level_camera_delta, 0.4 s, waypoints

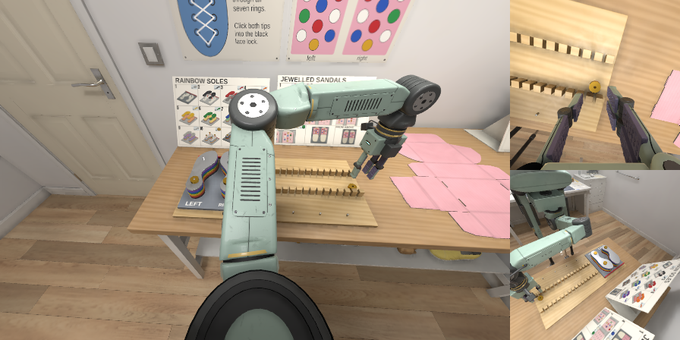R 350 397 388, -1 100 0, 99 1 16, 40. Base. Head 3 45. Camera 497, 0 71 71, 100 0 0

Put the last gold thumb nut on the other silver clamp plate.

R502567502500498499500 B500500500
